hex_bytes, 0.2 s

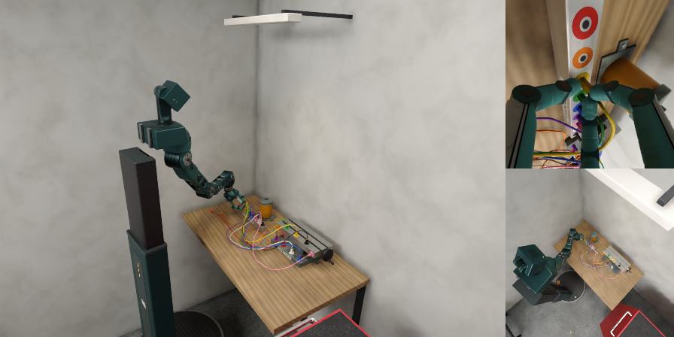R -44 1020 1866, 67 74 2, 74 -67 2, 10, tips 0 -21 152, 8 5 148, -8 5 148. Base. Camera 1940, 1 37 93, 100 -2 0

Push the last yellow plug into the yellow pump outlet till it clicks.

8068287D2800800800CAD80080080087984782B7A183982F800800800
